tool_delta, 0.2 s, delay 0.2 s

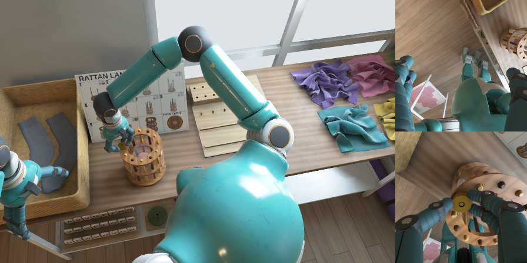R -231 938 513, 0 100 0, 62 0 78, 19, tips 0 -20 145, 12 16 146, -12 17 146. L -317 666 219, 0 100 1, 39 -1 92, 126, tips 0 75 145, 12 -74 147, -12 -74 147. Base. Camera 1162, 3 85 52, 100 -4 0

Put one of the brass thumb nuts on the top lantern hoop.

R499501495500500471507t500496500i500504500m500503500 L500500500 B500500500
